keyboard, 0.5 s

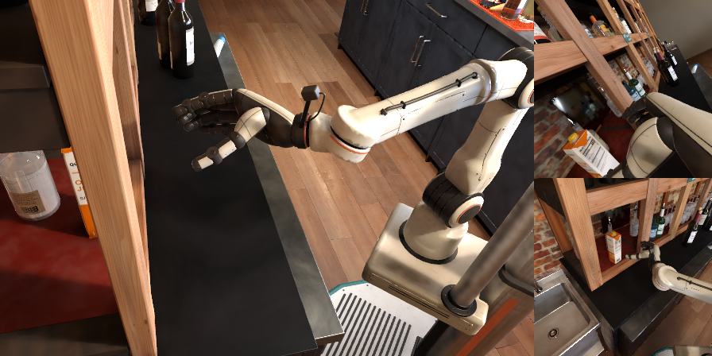R -92 487 619, -88 34 -32, -36 -4 93, 126, tips 22 -7 176, 30 139 178, 6 140 178, -18 141 173, -40 140 150. Camera 681, 7 68 73, 100 -10 0

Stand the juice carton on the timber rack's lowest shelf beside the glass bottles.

esc
